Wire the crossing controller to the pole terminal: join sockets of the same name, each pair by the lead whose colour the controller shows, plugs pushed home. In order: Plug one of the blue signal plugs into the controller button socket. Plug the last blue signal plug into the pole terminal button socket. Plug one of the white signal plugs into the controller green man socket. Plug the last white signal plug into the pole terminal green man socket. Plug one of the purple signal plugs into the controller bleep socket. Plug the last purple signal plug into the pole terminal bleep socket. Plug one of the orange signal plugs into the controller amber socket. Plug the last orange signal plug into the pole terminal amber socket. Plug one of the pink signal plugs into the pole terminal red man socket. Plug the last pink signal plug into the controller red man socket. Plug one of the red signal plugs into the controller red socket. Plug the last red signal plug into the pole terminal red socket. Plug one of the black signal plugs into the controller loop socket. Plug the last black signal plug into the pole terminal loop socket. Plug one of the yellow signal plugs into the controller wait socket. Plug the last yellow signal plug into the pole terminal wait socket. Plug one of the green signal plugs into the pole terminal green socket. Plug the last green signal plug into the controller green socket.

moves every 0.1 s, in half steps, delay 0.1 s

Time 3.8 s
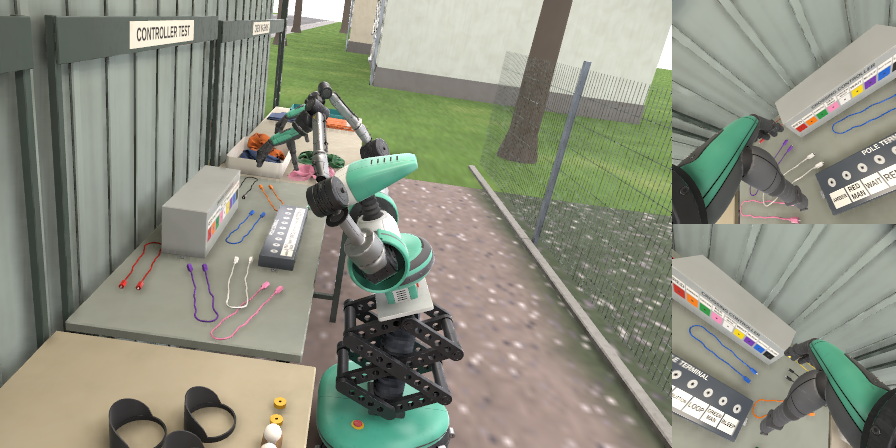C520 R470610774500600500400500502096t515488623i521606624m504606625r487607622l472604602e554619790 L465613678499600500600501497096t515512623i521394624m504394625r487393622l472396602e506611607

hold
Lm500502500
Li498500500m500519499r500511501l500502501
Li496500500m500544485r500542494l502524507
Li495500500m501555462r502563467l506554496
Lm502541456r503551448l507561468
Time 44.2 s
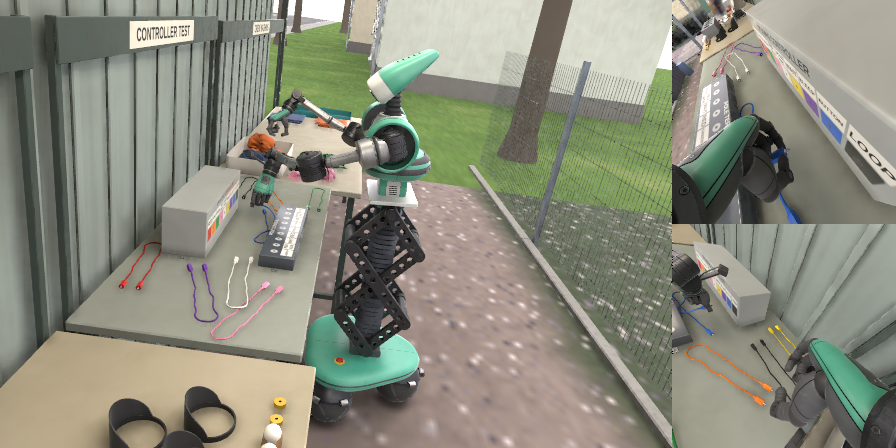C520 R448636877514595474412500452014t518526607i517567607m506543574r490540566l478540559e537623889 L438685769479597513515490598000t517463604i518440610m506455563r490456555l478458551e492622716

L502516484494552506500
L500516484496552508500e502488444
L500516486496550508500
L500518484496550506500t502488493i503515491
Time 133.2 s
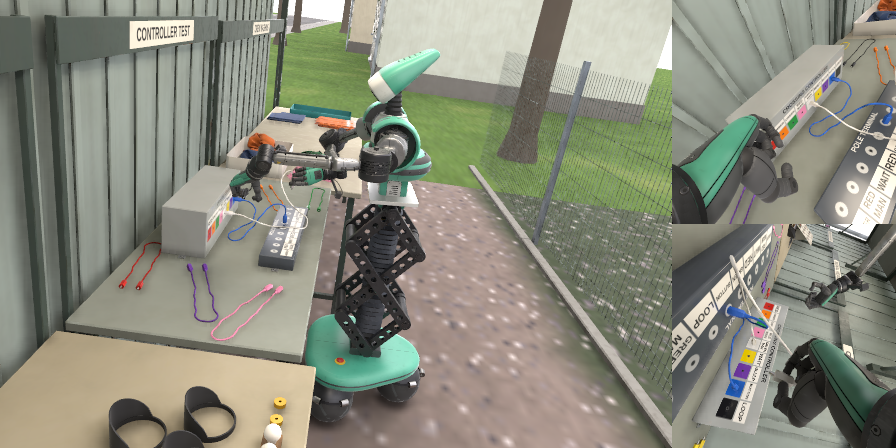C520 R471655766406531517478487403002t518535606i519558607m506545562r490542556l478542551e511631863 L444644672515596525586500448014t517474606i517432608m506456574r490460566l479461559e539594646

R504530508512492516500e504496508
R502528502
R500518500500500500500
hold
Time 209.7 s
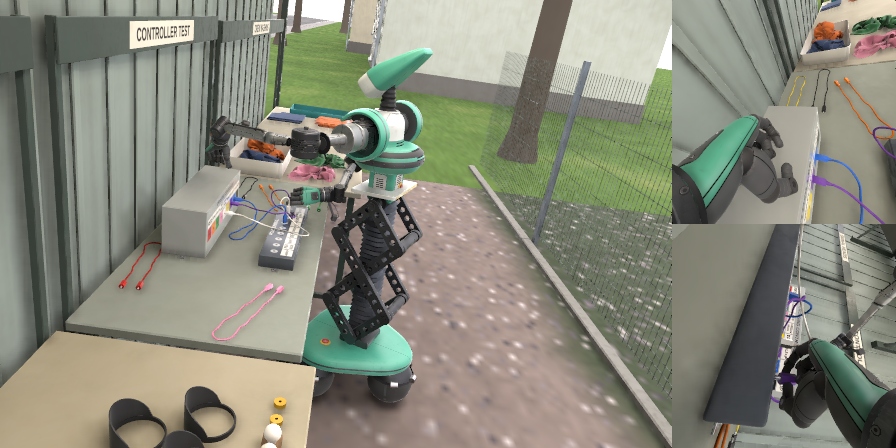C520 R471681783409532527464475410000t511537604i520558609m507545563r490543556l478542551e543649871 L409644756525595516555500416014t517474606i517432608m506457574r490459566l479461560e484596692

R502510499490502503500
R500510500
R500510500
R503510501
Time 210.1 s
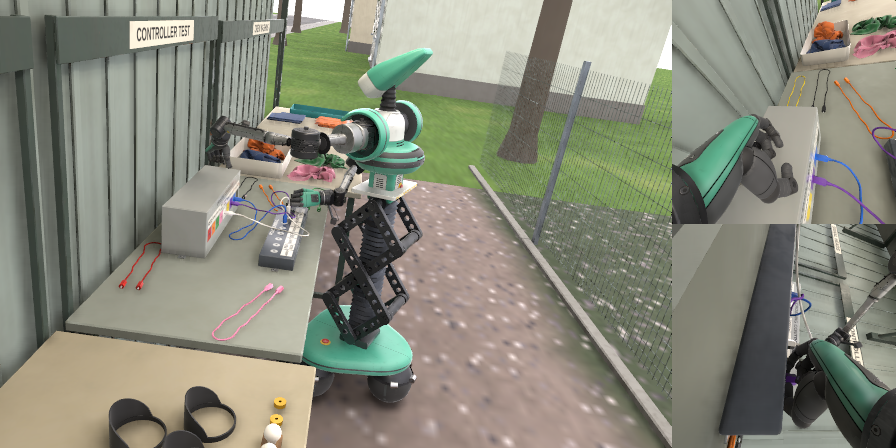C520 R471683782409532527463469412000t511537604i520558609m507545562r490543556l478542551e545651870 L409644756525595516555500416014t517474606i517432608m506457574r490459566l479461560e484596692

R503512501t505511495i502484489
R504514503t505513493i502482487
R505516502t506515492i503480485
Rt507517490i504478483
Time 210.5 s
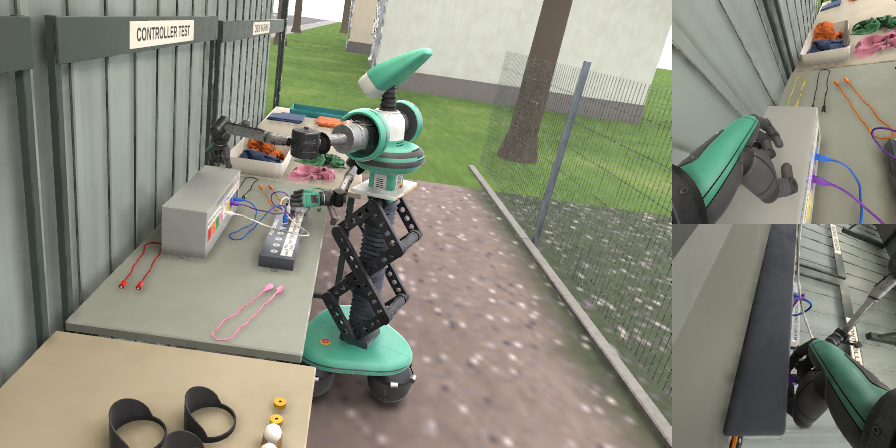C520 R471684782409532527463469412000t509537603i519558609m507545562r490543556l478542551e545651870 L409644756525595516555500416014t517474606i517432608m506457574r490459566l479461560e484596692

Rt509519490i505476481
Rt509519489i505475480
hold
hold
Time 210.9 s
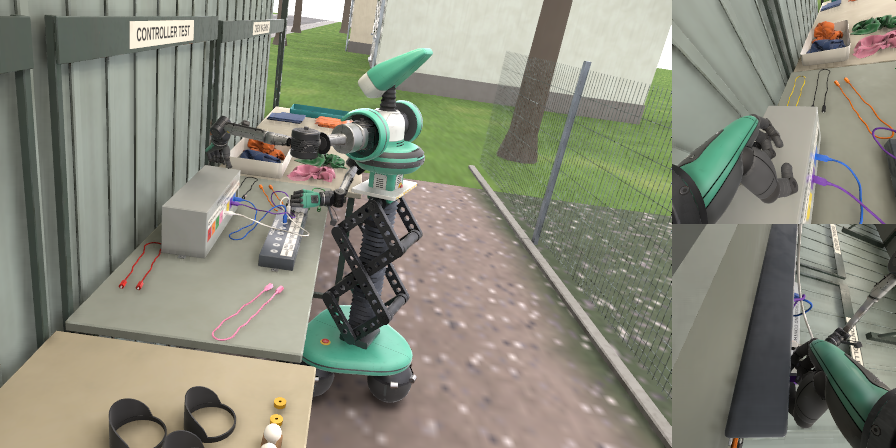C520 R471684782409532527463469413000t508539602i519558608m507545562r490543556l478542551e545652870 L409644756525595516555500416014t517474606i517432608m506457574r490459566l479461560e484596692

R505506504
R504502503
R504494503
R503490501
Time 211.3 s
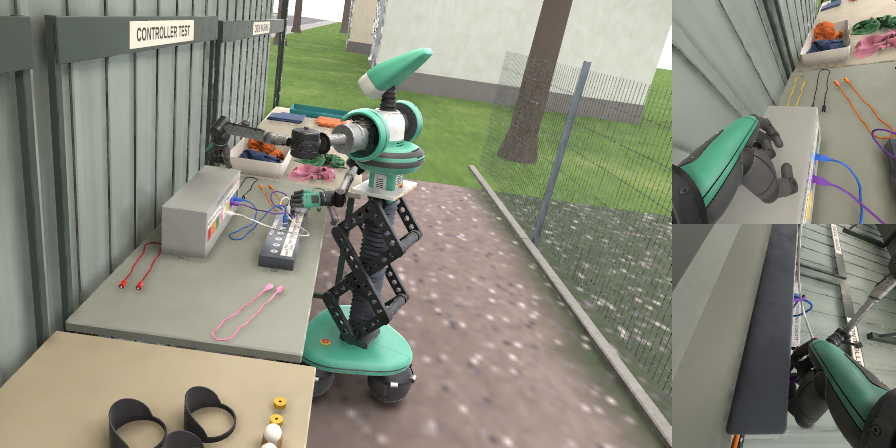C520 R471684782409533527463469412000t507539602i519556608m507545562r490543556l478542551e546652870 L409644756525595516555500416014t517474606i517432608m506457574r490459566l479461560e484596692

R503494501t511517491i504478482
R503502501t511513494i504481486m500501499l500500499
R503508501t510509497i503485489r499501498l500501499
R503510501t509506499i502488492r499501499
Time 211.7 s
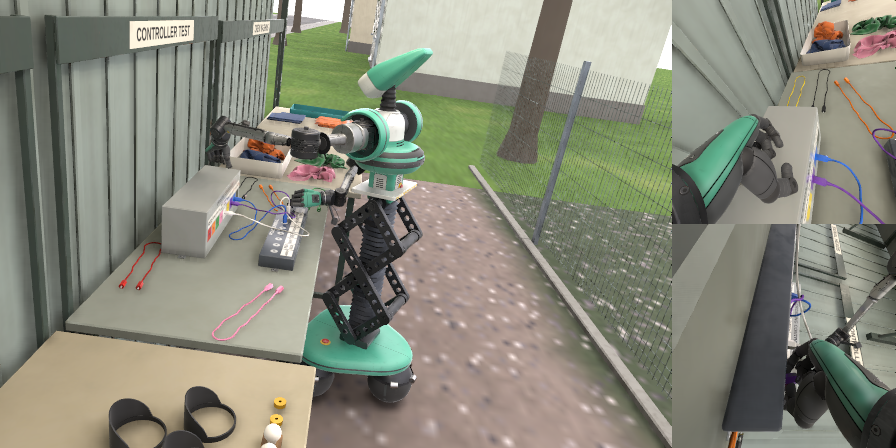C520 R472684783409532527463469412000t508538603i519557608m507545562r490543555l478542550e546652870 L409644756525595516555500416014t517474606i517432608m506457574r490459566l479461560e484596692

R504510500t508508497
R504512500t509511495i504485490m500500501r500500501l500499501
R504512500t509514492i504483487r500499501
Rt510517491i505481486m500499501
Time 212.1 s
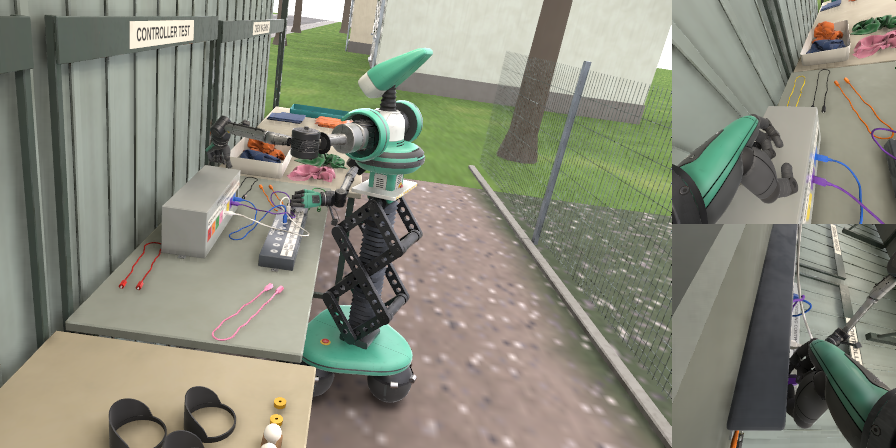C520 R472684783409532527463469412000t508536605i518557608m507546562r490544555l477542550e546652870 L409644756525595516555500416014t517474606i517432608m506457574r490459566l479461560e484596692

Rt510519489i505479483
Rt511520488i505477482l501500500
Rt512521487i506477481
R503506501i505477481
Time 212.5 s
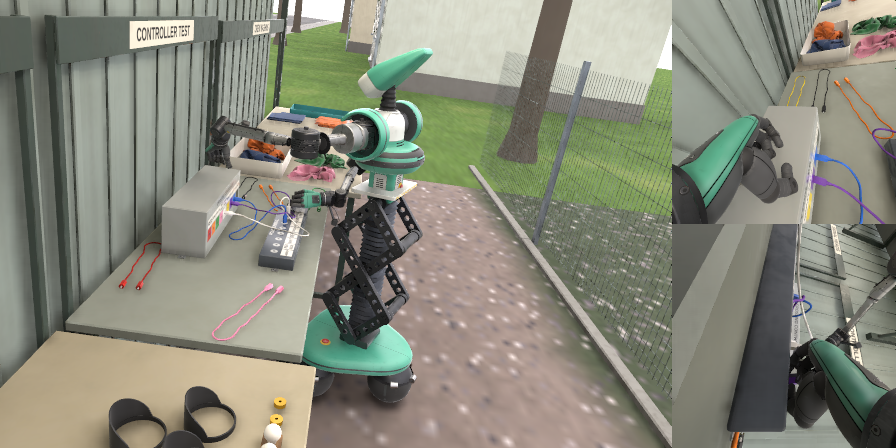C520 R472684782409532527463469412000t507538603i519556608m507545562r490543556l478542551e546652870 L409644756525595516555500416014t517474606i517432608m506457574r490459566l479461560e484596692

R503502501t512520488
R501496502
R497490499e492494502
R490490498t511519489i504478483e490494498
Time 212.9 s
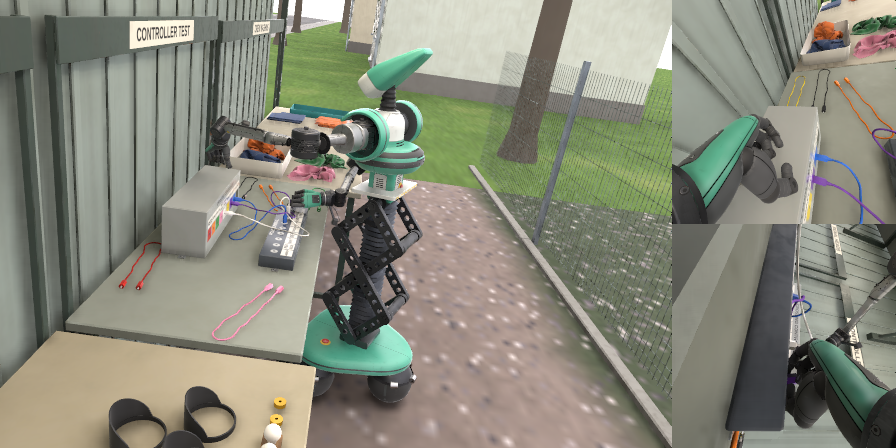C520 R472684783409533527463469412000t508538603i519556608m507545562r490543556l478542551e546652870 L409644756525595516555500416014t517474606i517432608m506457574r490459566l479461560e484596692

R486496498t511515492i504482486m500501499r500501499e491496496
R489504501t510511495i503485490m500501498r500501498l500501499e495498496
R496506500t509508497i502488492m500501499r500501499
R502508499
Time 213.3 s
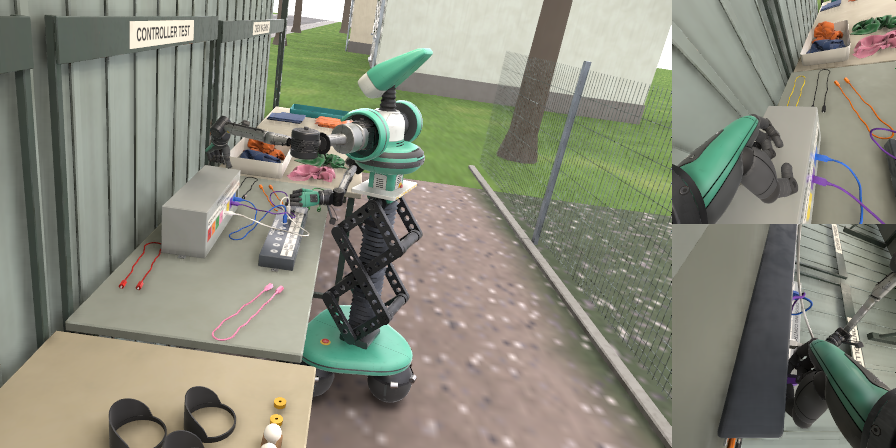C520 R470684782409532527463469412001t510536605i518557608m507546561r490544555l478542550e545651870 L409644756525595516555500416014t517474606i517432608m506457574r490459566l479461560e484596692

R504510500t506511494i503486491m500499501r500500501l501499501
R504512500t506514492i504484489
R505512502t506517490i504481487
R507512501t507519489i505479485m500500501
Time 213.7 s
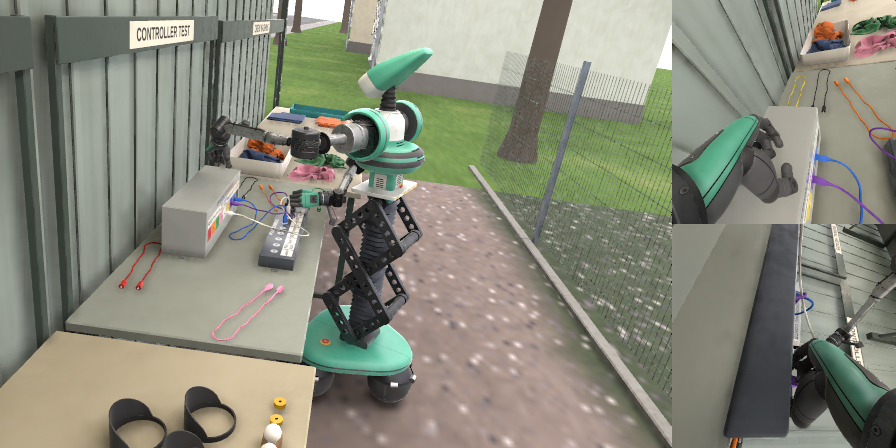C520 R469684783409532527463469412001t511536605i518557608m507545562r490544556l478542551e545651870 L409644756525595516555500416014t517474606i517432608m506457574r490459566l479461560e484596692

Rt507521487i505478483
Rt509522486i506476481
Rt509522486
hold
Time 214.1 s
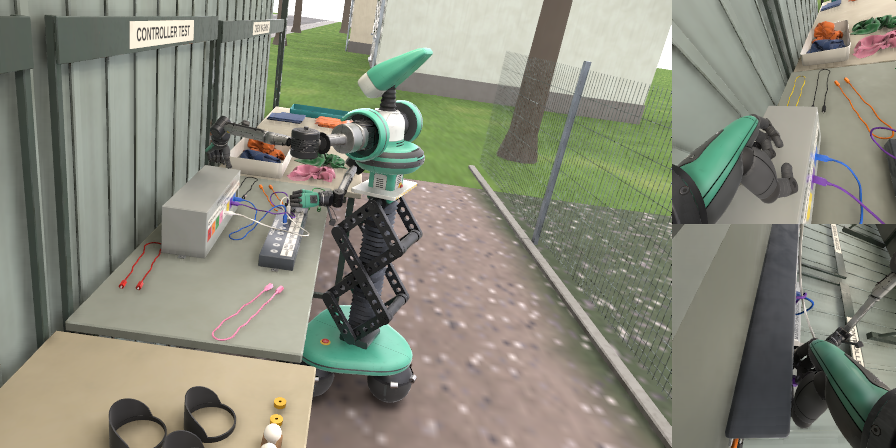C520 R470684782409532527463469413000t510537604i518557608m507545563r490544556l478542551e545651870 L409644756525595516555500416014t517474606i517432608m506457574r490459566l479461560e484596692

R504506500
R504502500
R503496501
R503490501
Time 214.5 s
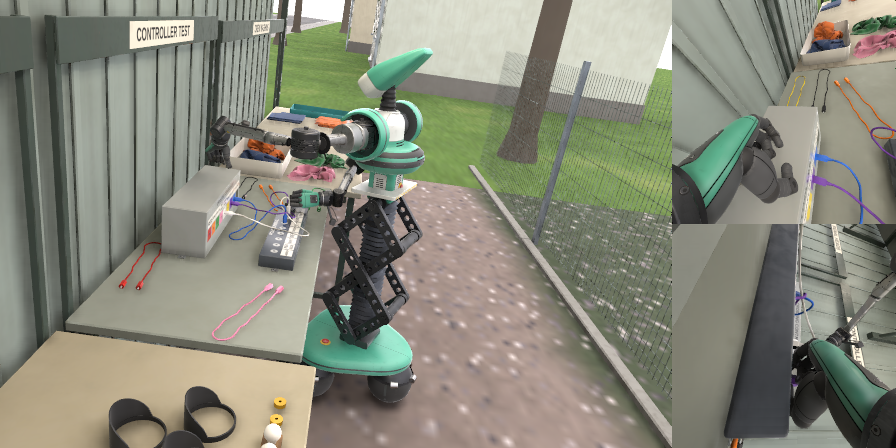C520 R470684782409532527463469412000t511537604i518557608m507545563r490544556l478542551e545651870 L409644756525595516555500416014t517474606i517432608m506457574r490459566l479461560e484596692

R505492504
R508498507
R505504506t507518489i505479484
R501506502t506514493i504482488m500501498r500500498l500501499
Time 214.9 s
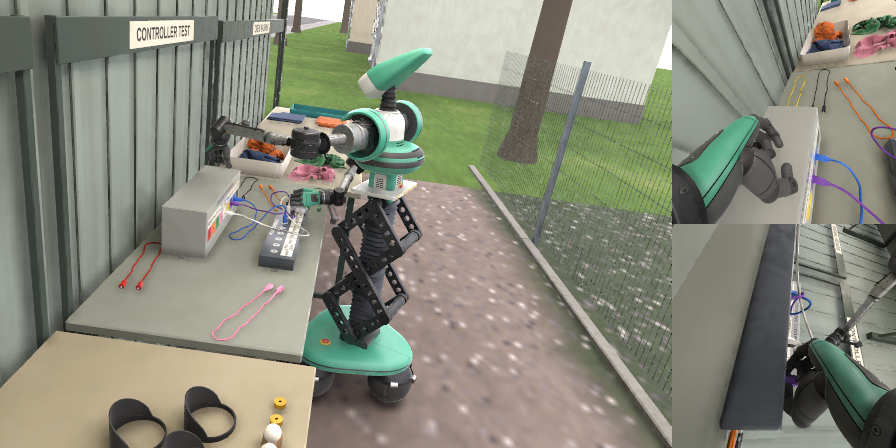C520 R471683783409532527463469412000t511537604i519557608m507545563r490544556l478542551e546651871 L409644756525595516555500416014t517474606i517432608m506457574r490459566l479461560e484596692

R500508500t505510496i503486491
R503510501t505508496i503487492m500500499r500500499
R504512503t506512494i503484490m500499501r500500501l500500501
R505514502t506515492i504482488
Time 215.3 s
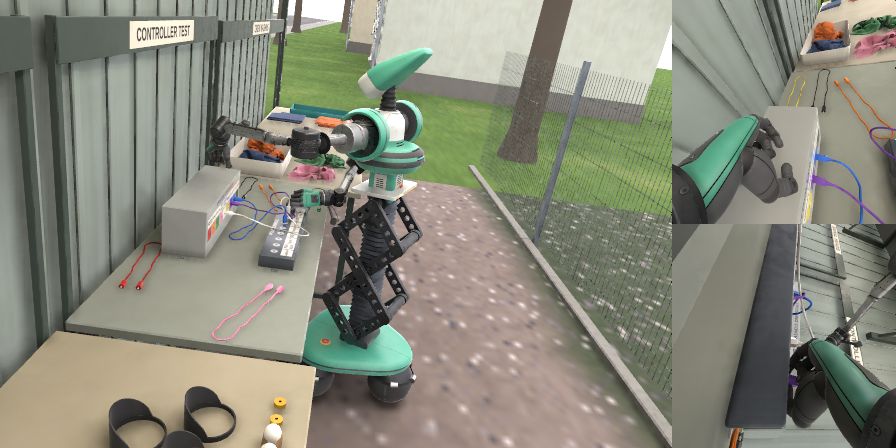C520 R471684783409532527463469412001t511536605i518558608m507546561r490544554l478543550e546651871 L409644756525595516555500416014t517474606i517432608m506457574r490459566l479461560e484596692

Rt507517491i505480486l501499501
Rt508519489i505478484
Rt508521487i505476481
Rt509522486i506476480
